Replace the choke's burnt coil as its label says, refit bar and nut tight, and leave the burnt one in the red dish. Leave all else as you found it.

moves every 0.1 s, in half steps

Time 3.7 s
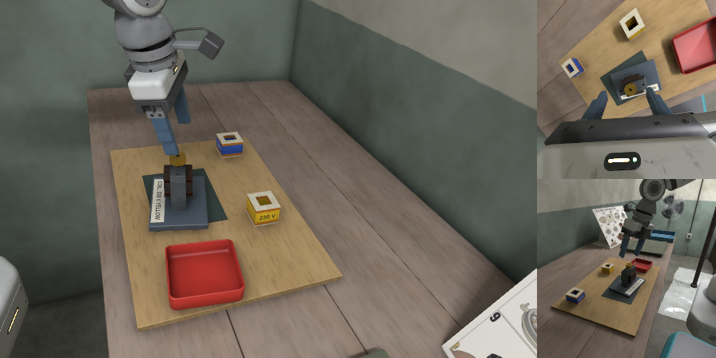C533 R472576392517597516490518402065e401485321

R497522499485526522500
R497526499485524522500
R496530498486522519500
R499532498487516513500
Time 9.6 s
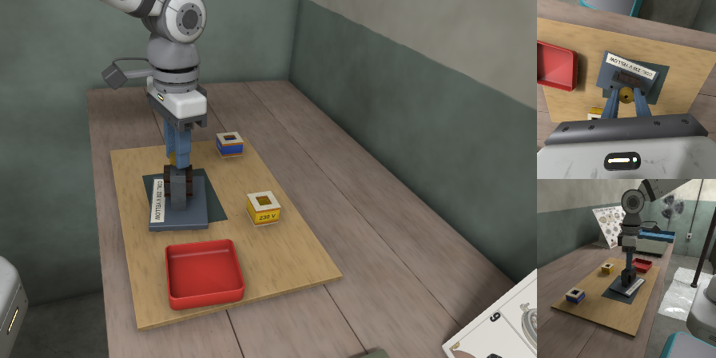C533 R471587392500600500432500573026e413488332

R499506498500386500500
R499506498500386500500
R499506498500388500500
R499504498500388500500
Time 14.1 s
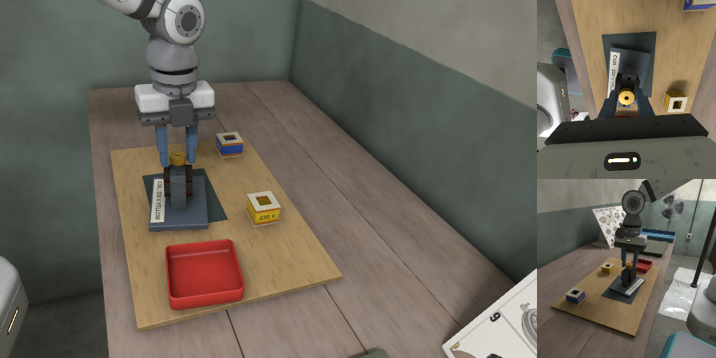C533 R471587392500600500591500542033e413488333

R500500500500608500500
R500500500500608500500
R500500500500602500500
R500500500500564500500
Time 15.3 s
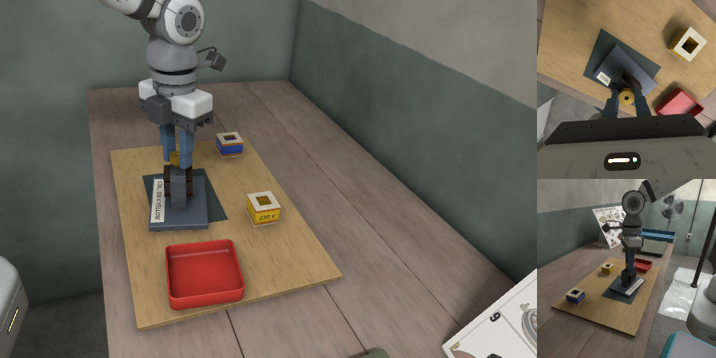C533 R471588392500600500584500446026e413488332

R500500500500492500500
R500500500500454500500
R500500500500412500500
R500500500498392501500
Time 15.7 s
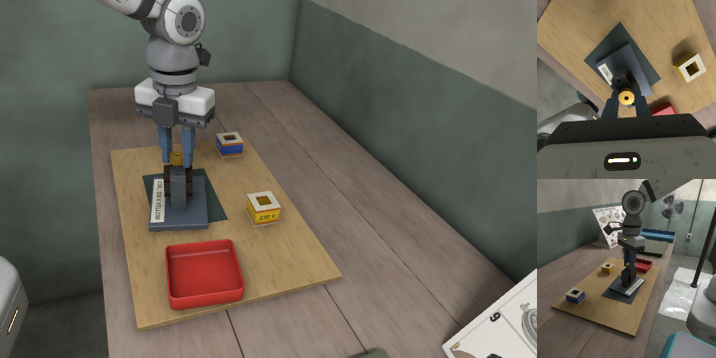C533 R471588392500600500599500488026e413488332

R500500500498390501500
R500500500500388500500
R500500500499388498500
R500500500499388498500
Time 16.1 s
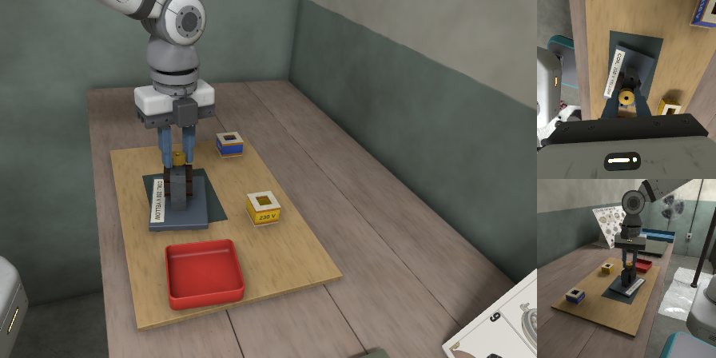C533 R471587392500600501576500565026e413488332

R500500500499388498500
R500500500499388498500
R500500500499390498500
R500500500499390498500
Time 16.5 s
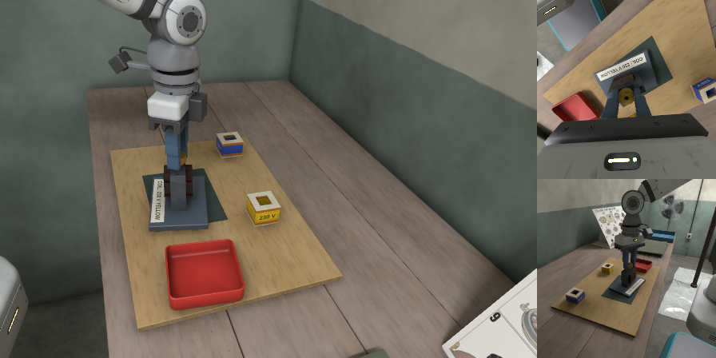C533 R471587392499600500513500599026e413488333

R500498500499388498500
R501498502501388497500
R501498502501388497500
R501498502501388497500
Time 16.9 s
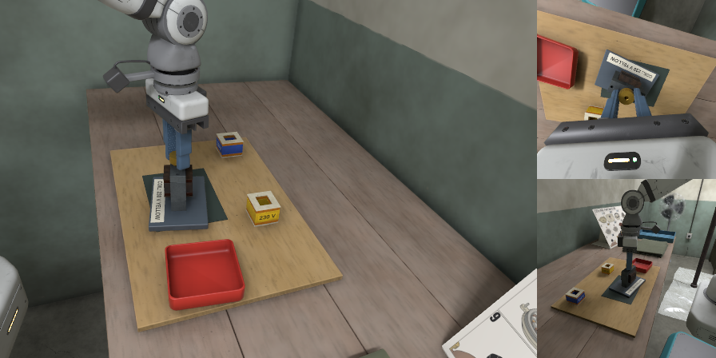C533 R471587392499600500427499569026e413488333

R501498502501388497500
R501498502501388497500
R501498502501388497500
R501498502501388497500
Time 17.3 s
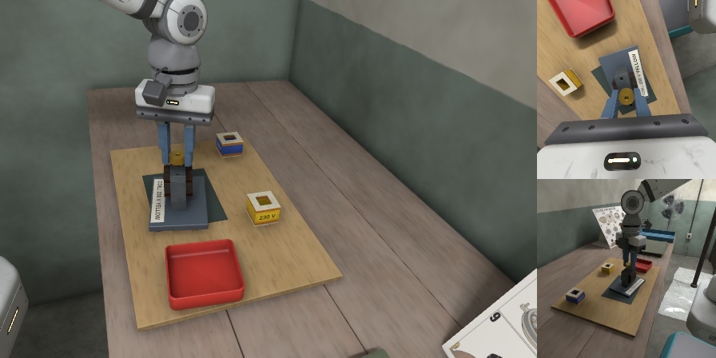C533 R471587392499600499400499492026e413488333

R501498502501388497500
R501498502502390499500
R501498502502390499500
R501498502502388499500
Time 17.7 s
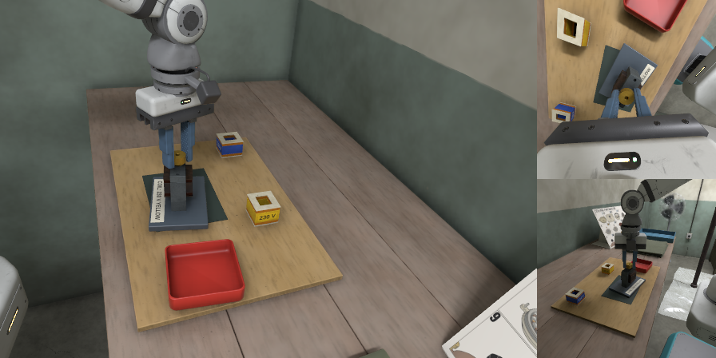C533 R471587392499600499439499421026e413488333

R500498500502388499500
R500498500502388499500
R500498500502388499500
R500498500502388499500
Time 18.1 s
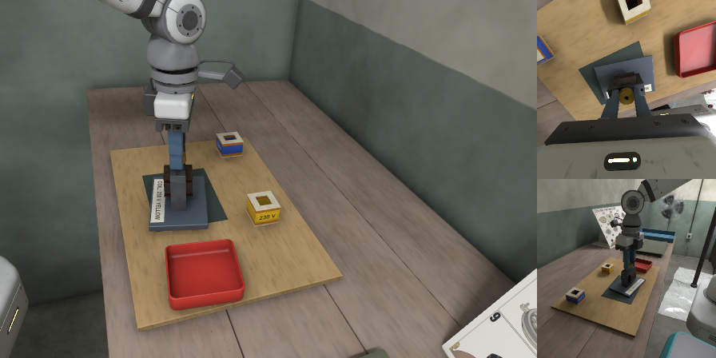C533 R471587392500600499518499402026e413488333

R500498500502396499510
R500498500503436501507
R500498500501476502500
R500500500500496500500
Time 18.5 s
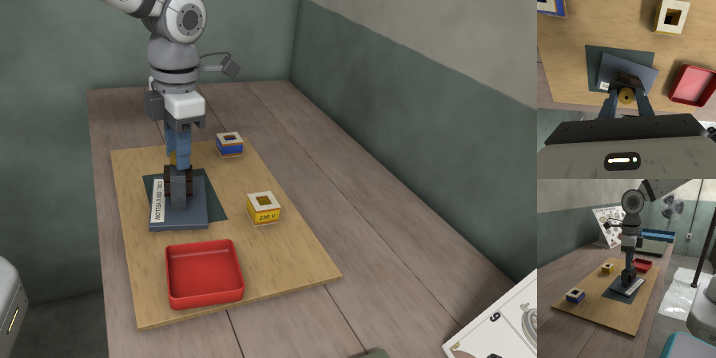C533 R471587392499600500555500417033e413488332

hold
hold
hold
R500500500500548500500
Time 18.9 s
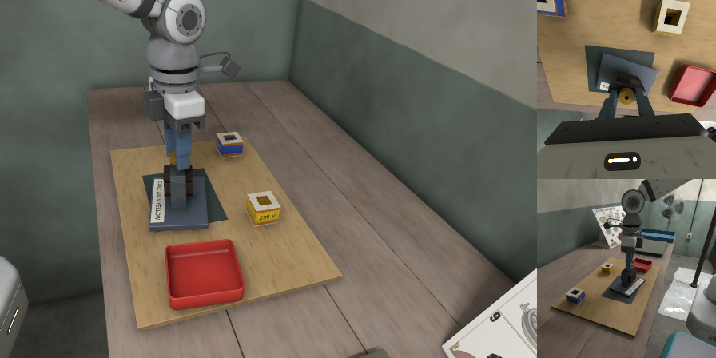C533 R471587392500600500551500414033e413488332

R500500500500594500500
R500500500500610500500
R500500500500610500500
R500500500500612500500
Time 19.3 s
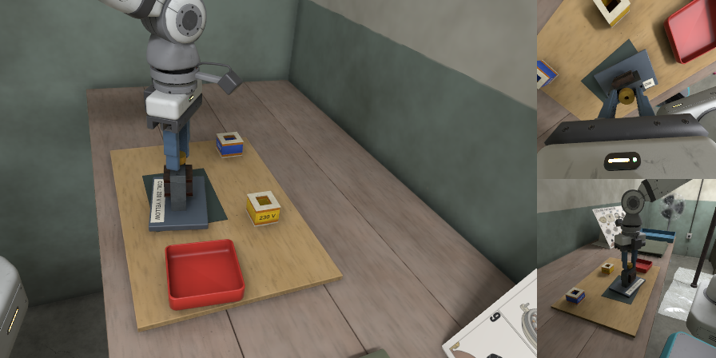C533 R471587392500600500472500404033e413488333

R500500500500612500500
R500500500500612500500
R500500500502612499500
R500500500502610499500
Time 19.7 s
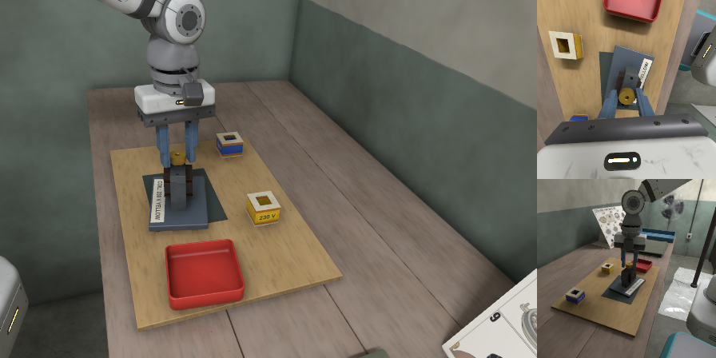C533 R471587392500600500415500448033e413488332

R500498500501610502500
R500498500501612502500
R500500500500612500500
R498500501500612500500
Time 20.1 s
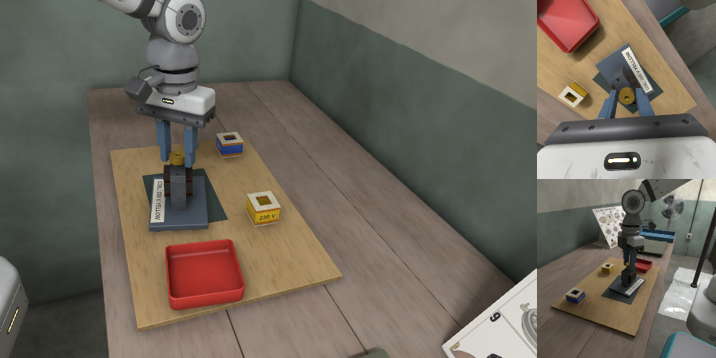C533 R471587392500600500407500538033e413488332

R498500501501612502500
R500500500501612502500
R502500499500612500500
R500500500500612500500
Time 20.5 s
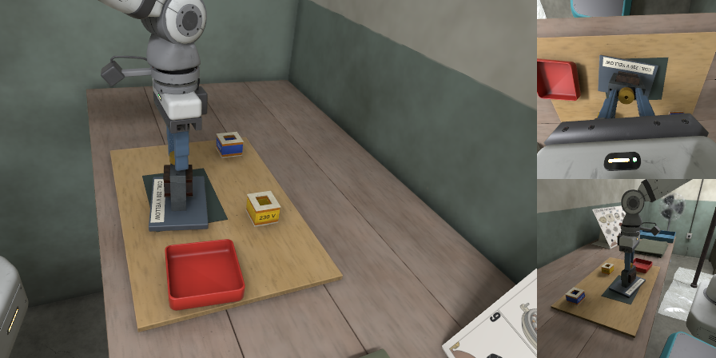C533 R471587392500600500466500594033e413488333

R500500500500610500500
R499500498500610500500
R500500500500612500500
R500498500502612499500
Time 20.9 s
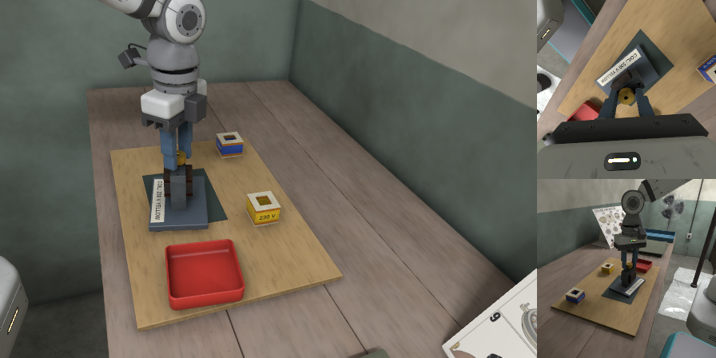C533 R471587392500600500537500593033e413488333

R500498500503612501500
R500500500501612502500
R500500500500612500500
R500500500500612500500
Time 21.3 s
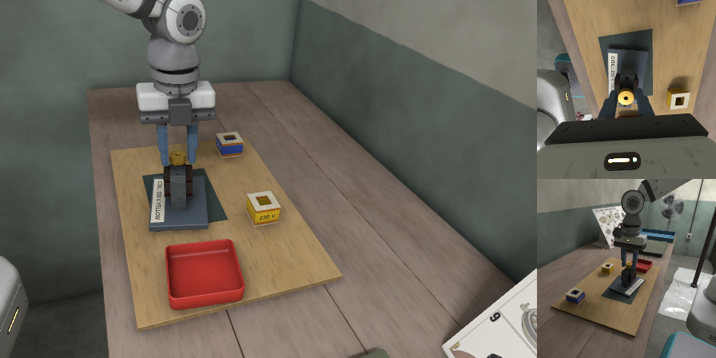C533 R471587392500600500597500524033e413488333

R499498498500610500500
R500500500500610500500
R500500500500604500500
R500500500500566500500
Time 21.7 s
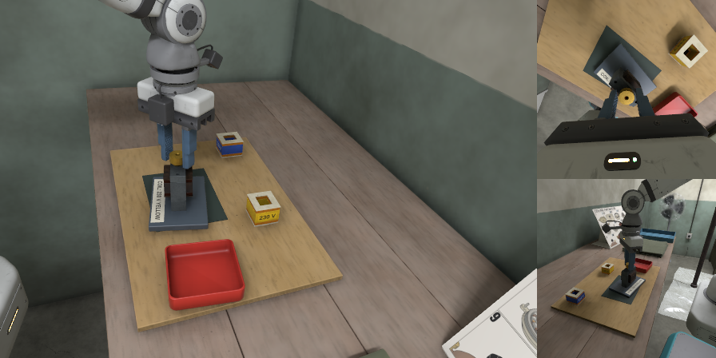C533 R471587392500600500587500450033e413488333

R500500500500524500500
hold
R500500500500500500467
hold
hold
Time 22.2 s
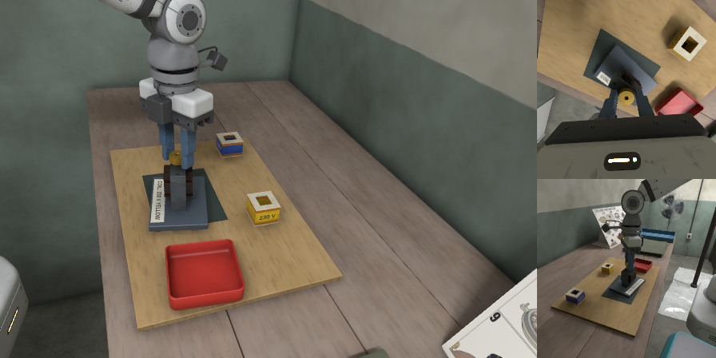C533 R471587392500600500584500446027e413488333

hold
R500498500500492500500
R500498500500452500500
R500498500500412500500
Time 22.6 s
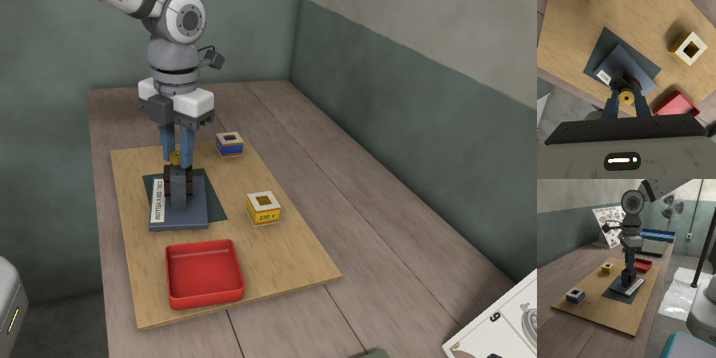C533 R471587392500600500588500452025e413488333

R500498500500392500500
R500498500500388500500
R500498500500388500500
R500498500500390500500
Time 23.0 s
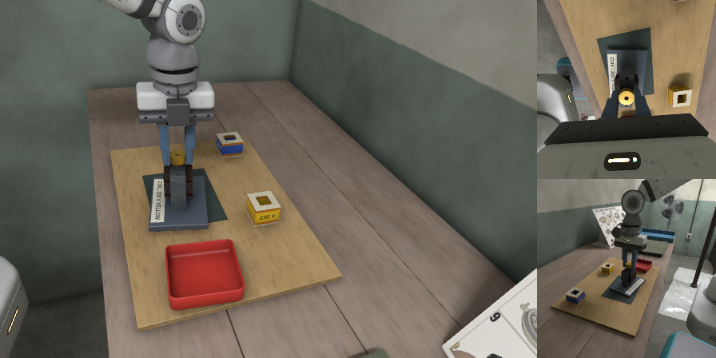C533 R471587392500600500592500539025e413488333

R500498500500390500500
R500498500500388500500
R500498500500388500500
R500498500500388500500
